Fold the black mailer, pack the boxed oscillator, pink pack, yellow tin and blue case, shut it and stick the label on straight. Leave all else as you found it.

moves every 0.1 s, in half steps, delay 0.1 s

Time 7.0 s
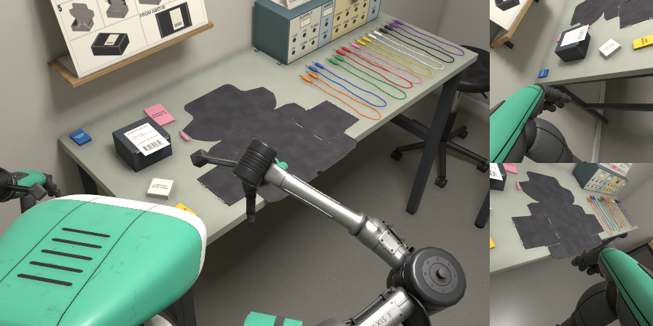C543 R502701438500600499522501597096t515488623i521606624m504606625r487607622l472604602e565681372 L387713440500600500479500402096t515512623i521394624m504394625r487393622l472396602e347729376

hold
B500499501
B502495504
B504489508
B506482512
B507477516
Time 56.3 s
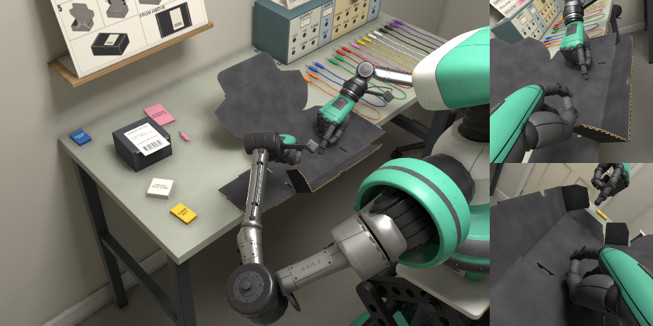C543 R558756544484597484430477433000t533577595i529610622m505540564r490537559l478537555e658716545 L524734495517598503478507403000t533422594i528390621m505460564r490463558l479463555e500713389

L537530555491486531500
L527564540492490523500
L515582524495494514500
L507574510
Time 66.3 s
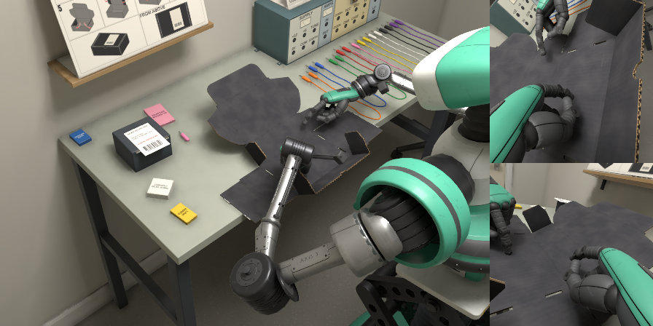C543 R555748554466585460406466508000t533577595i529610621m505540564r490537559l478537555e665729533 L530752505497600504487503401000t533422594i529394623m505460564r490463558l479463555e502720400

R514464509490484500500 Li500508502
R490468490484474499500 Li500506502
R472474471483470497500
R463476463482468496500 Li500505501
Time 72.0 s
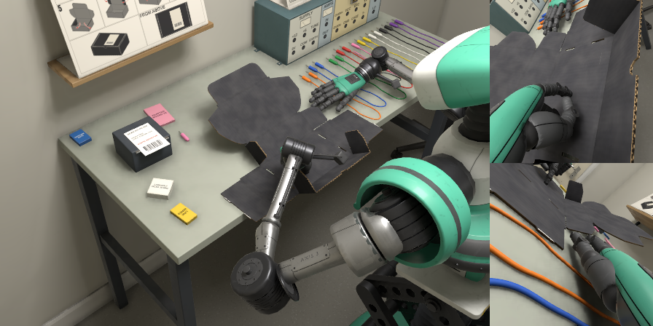C543 R568765593459591489426460445029t556604574i527643596m504653602r483645597l460623586e642720543 L530752505497600503487502401000t533422594i529388621m505460564r490463558l479463555e503720400

R492506499499500496500 Li499513504
R483502487i500500501
R478498476 Li499513504
R478492474 Li499513504
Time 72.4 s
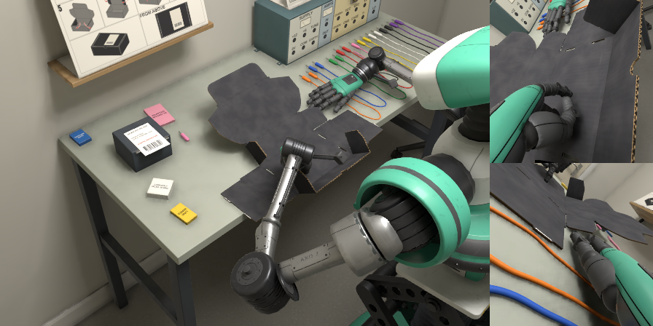C543 R566765592461591488425462445030t556604574i527644596m504653602r483645597l460623586e640720543 L530752505497600503487502401000t533422594i529389621m505460564r490463558l479463555e503720400

R492478469501502502500 Li499514504
R507464465
R511468475
R505484489500500503500i501501499 Li499514504
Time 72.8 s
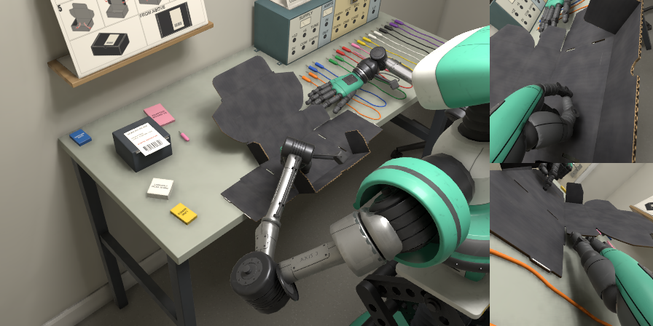C543 R565760585461591490425462446029t556604574i526643598m504653602r483645597l460623586e647724540 L530752505497600503487503401000t533422594i529389621m505460564r490463558l479463555e503720400

hold
Ri501501498
R498502501
Ri500501498
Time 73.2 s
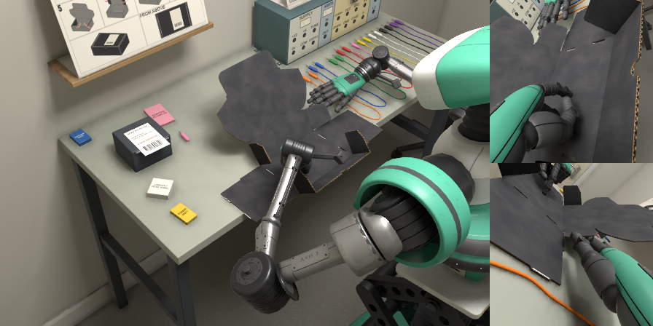C543 R565759584460591489425461446029t556604574i527643597m504653602r483645597l460623586e650725540 L530752505497600503487503401000t533422594i529389621m505460564r490463558l479463555e503720400

Li499515504
Ri500501499
R500500500
R503486483504498499500e526498498 Li498515504
R506472464508498497500
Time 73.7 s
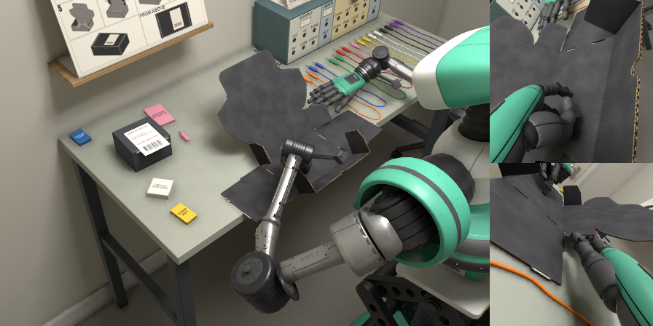C543 R565759584460591489426461446030t556604574i527643596m504653602r483645597l460623586e650725540 L530752505497600503487503401000t533422594i529390621m505460564r490463558l479463555e503720400

R502464452512496496500
R491466450514494495500i501501499
R467476462517488493500
R447490474519486491500m501500500
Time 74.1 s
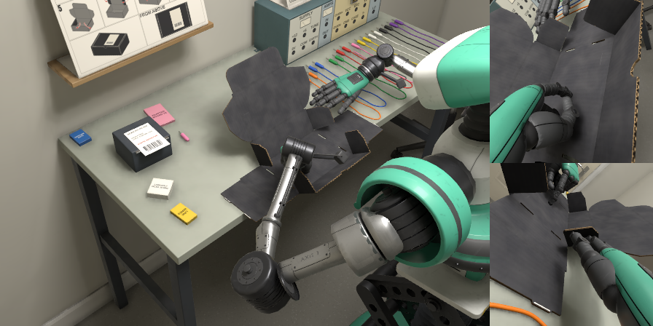C543 R566753576463593496426467441029t556604574i526643597m504653602r483645597l460623586e658725538 L530752505497600503487502401000t533422594i528390621m505460564r490463558l479463555e503720400

R435506488522482489500
R436516500522482489500i500499501
R447522506520482490500l500501499 Li501515504
R460524507517486493500r501499502
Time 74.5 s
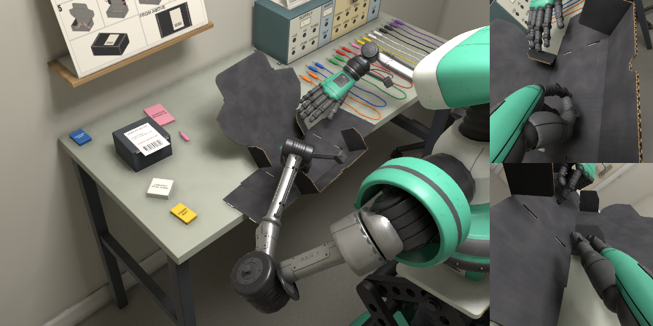C543 R555752573468595505431481430030t556604574i527644596m505653602r482646596l460620588e649723541 L530752505497600503488503401000t533422594i526391621m505460564r490463558l479463555e503720400

R477516506511492495500r500499502l499502497 Li502514504
R494506505503498498500r500499501 Li503514504
R516492495490508500500r500501499l500501499
R535480487477518502500 Li503514504
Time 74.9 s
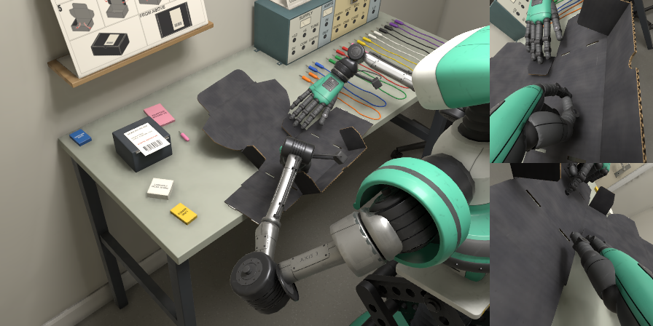C543 R550755574471595510435488425029t556604574i527643597m505653602r482645598l460623585e643722542 L530752505497600503488503401000t533422594i526391621m505460564r490463558l479463555e503720400

R545472480470522502500m500499501r500502498 Li503514504
R544470478467524502500m500500501r500502497 Li504513504
R538470477464522499500m500501500
R532472477463520497500r500500499l500500499
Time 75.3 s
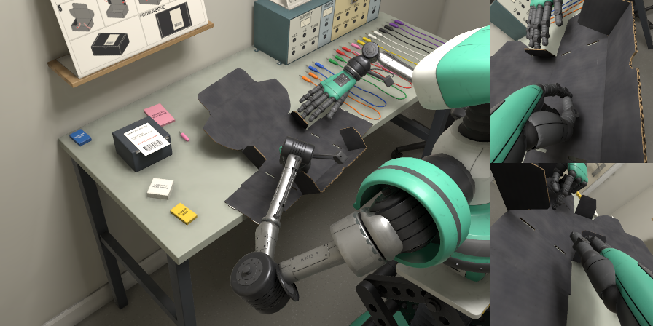C543 R558750569470595496426474438029t556604574i527643597m505653602r483646597l460623585e653724540 L529752505497600503488503401000t533422594i527391622m505460564r490463558l479463555e503720400

R515474477464514491500r500498502
R497478475463510487500 Li504513504
R477478472464504484500
R467478472464500481500
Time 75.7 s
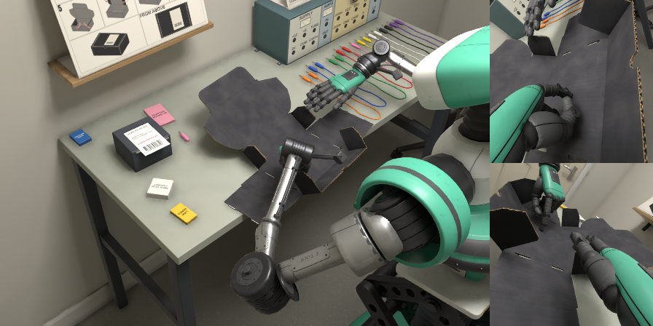C543 R562744563473593476418464455030t556604574i527643597m505654602r483645597l460623585e656725539 L529752505496600503489503401000t533422594i528391622m505460564r490463558l479463555e503720400

R464478471465498479500l500500501 Li504512503
R464480471465498479500
R464480471466498480500 Li504511503
R464480471466498480500
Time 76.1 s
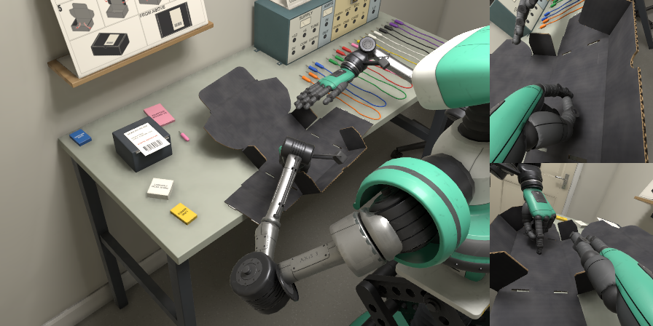C543 R556740556486587453414466463030t556604574i527643597m505654602r483645598l460623585e646724541 L529752505496600503489503401000t533422594i529391622m505460564r490463558l479463555e503720400

R464480471466498480500
R464482471464498481500l500500499e455490503 Li504511502
R464482471464500481500e456492500 Li504510502
R467484472466500480500 Li504511502
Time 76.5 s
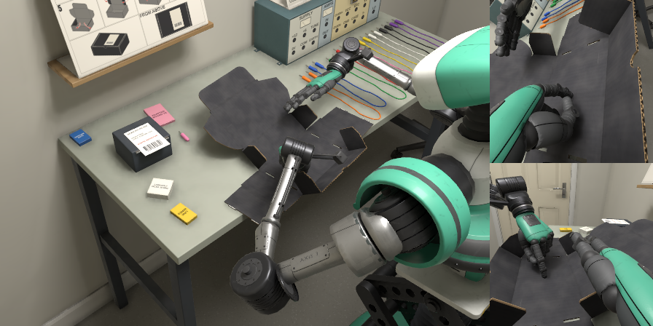C543 R549735549497574433410469470030t556604574i527643597m505654602r483645598l460623586e635722541 L529752505496600503489503401000t533422594i529391622m505460564r490463558l479463555e503720400

R479490481478500486500
R491496494
Rl500500501 Li503512503
Li503511504
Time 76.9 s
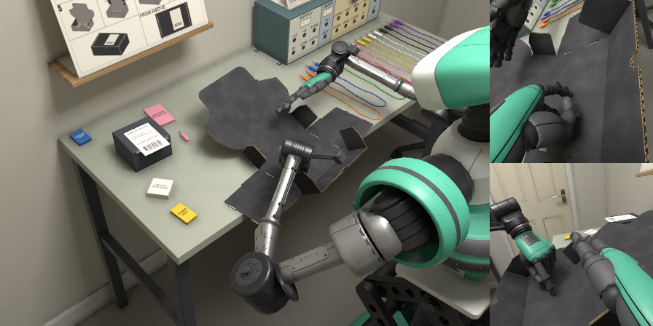C543 R545732544504562422407474474030t556604574i527643597m505654602r483645598l460623584e629721541 L529752505497600503489503401000t533422594i529390621m505460564r490463558l479463555e503720400

hold
Li503511504
Rl500500499
R501502502
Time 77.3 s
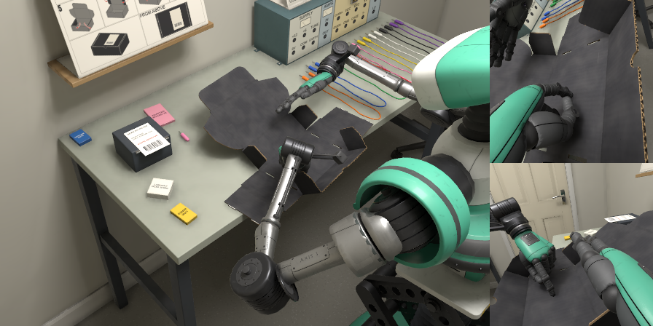C543 R545732544504562422407473474030t556604574i527643597m505654602r483645598l460623585e629721541 L529752505496600503489503401000t533422594i529390621m505460564r490463558l479463555e503720400

R503502500l500500499
hold
hold
R500500503
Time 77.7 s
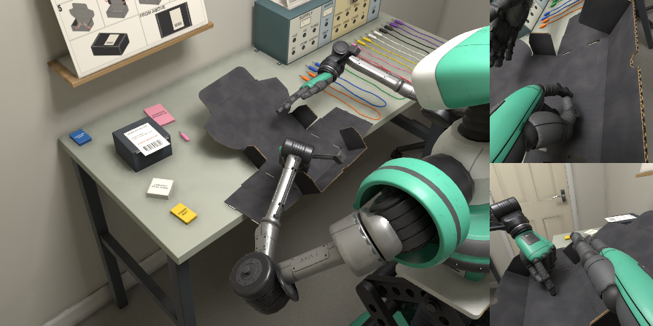C543 R545732544504562422407473474030t556604574i527643597m505654602r483645598l460623585e630722540 L529752505496600503489503401000t533422594i529390622m505460564r490463558l479463555e503720400

hold
R493506500496498495500
R479516498491492481500
R473524493490490473500
R481528487492490476500
R501528484499494491500
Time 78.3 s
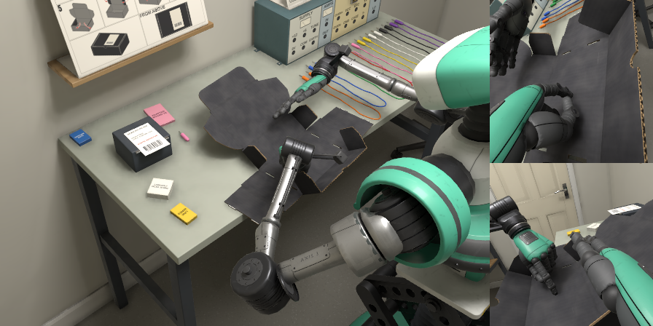C543 R542734543513557419406482471030t556604574i527643597m505654602r483645598l460623585e623718540 L529752505496600503489503401000t533422594i529390622m505460564r490463558l479463555e503720400

R520520483504494509500
R531514482508494521500 Li503511503
R535512480511492529500
R535514480511490529500
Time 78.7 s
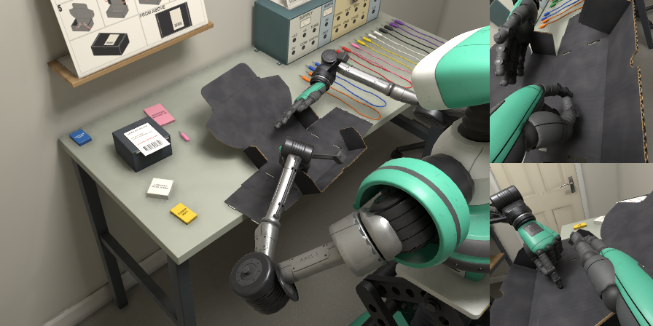C543 R545738539516560421408480467030t556604574i527643597m505654602r483645598l460623585e625722539 L529752505496600503489503401000t533422594i529390622m505460564r490463558l479463555e503720400

R536514479507490527500
R536516481504490522500
R536518481502488520500
R533522481501488519500
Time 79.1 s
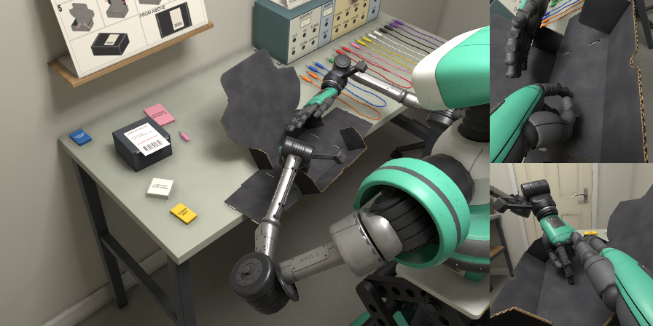C543 R552740535508568427416466458030t556604574i527643597m505654602r483645598l460623585e635727537 L529752505497600503489503401000t533422594i529390621m505460564r490463558l479463555e503720400

R529526482502490516500
R523530484501492514500
R515534484500492510500
R511532487497492507500
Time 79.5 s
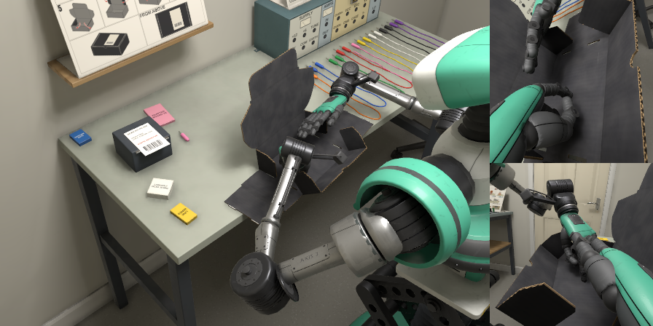C543 R557744531504572431424457451030t556604574i527643597m505654602r483645598l460623585e641731535 L529752505496600503489503401000t533422594i529390621m505460564r490463558l479463555e503720400

hold
R500514500 Li504511503
Re500498503
hold
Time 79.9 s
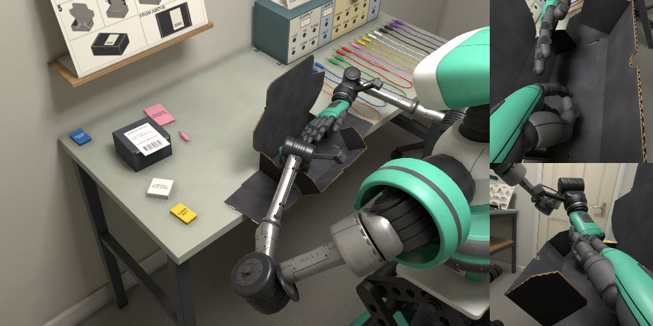C543 R559747530502573432428454448030t556604574i527643597m505654602r483645598l460623585e642732533 L529752505496600503489503401000t533422594i528390621m505460564r490463558l479463555e503720400

hold
R500514500 L502518499
L499510498i504512503
R500514497494504495500 L496510501487508502500
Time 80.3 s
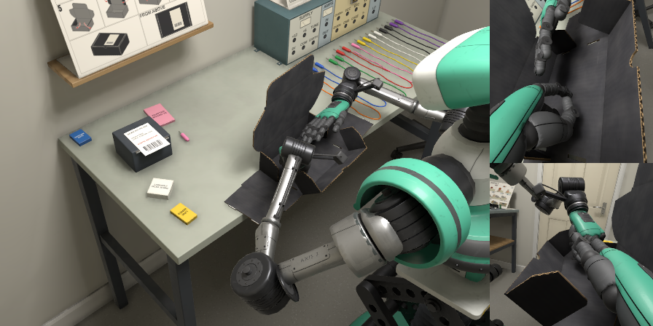C543 R559747530502574433428454448030t556604574i527643597m505654602r483645598l460623585e642732534 L529752505496600503489502401000t533422594i529390621m505460564r490463558l479463555e502720400

R500514493493508493500 L490510503490510503500
R500512490491510494500 L486512501491512501500
R502512489491510494500 L483512500491512501500
R502512489492512496500 L483512500492512503500i500510503
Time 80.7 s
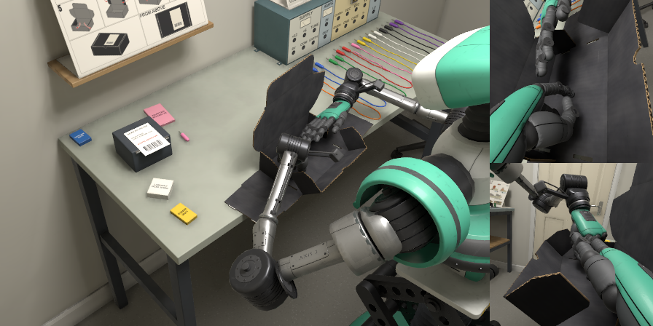C543 R558747529500574433426455450030t556604574i527643597m505654602r483645598l460623585e645733533 L528752505496600501484500401000t533422594i533391621m505460564r490463558l479463555e502720402

R500512490492512496500 L484512502492512503500
L487512499i497510504
Li496511504
Li495511504
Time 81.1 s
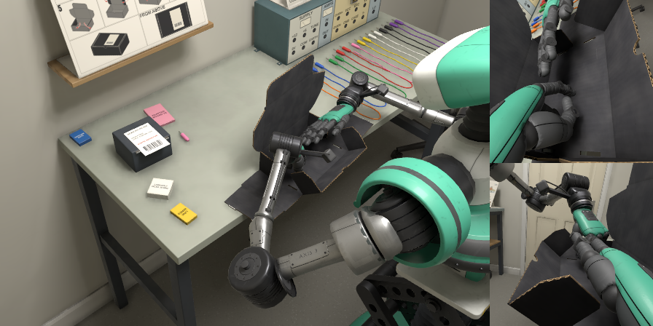C543 R559748527496573432423454456030t556604574i527643597m505654602r483645598l460623585e649734532 L526752506496600500476499403000t533422594i536391621m505460564r490463558l479463555e501719402

Li494511504
Li493511504
L493514500i493511504
L490514503494494502500i492511504
L488516504494492502500
L487516507492490503500i492510503
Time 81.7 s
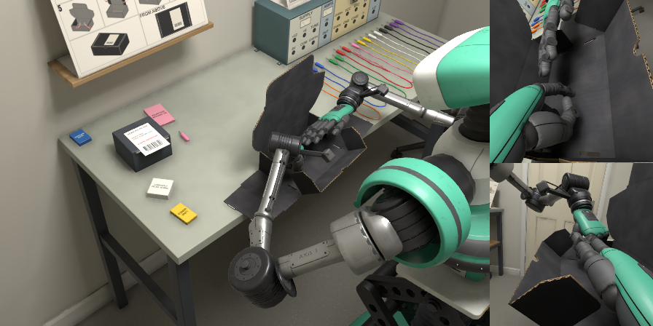C543 R559748527496573432423454456030t556604574i527643597m505654602r483645598l460623585e648734532 L525751506497600500477500403000t533422594i534391622m505460564r490463558l479463555e501719402

L486516508494490505500i492509503
L486518508492490503500i492509502
L487518507492490503500i492508502
L487520507491488504500i491507502
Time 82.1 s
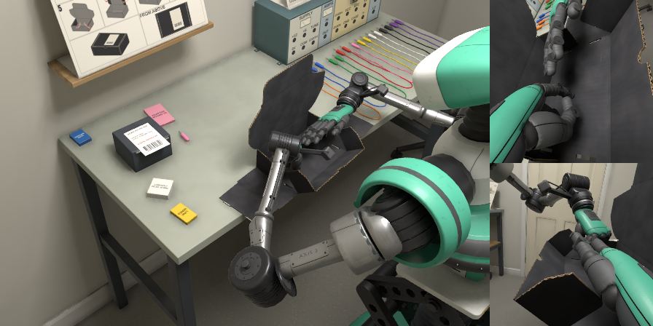C543 R559748527496573432422454456030t556604574i527643597m505654602r483645598l460623585e648734532 L524751507498600501481500402000t533422594i531393622m505460564r490463558l479463555e502719403

hold
L488520501491492504500i491506502
L488520501i492505501
Li494505501
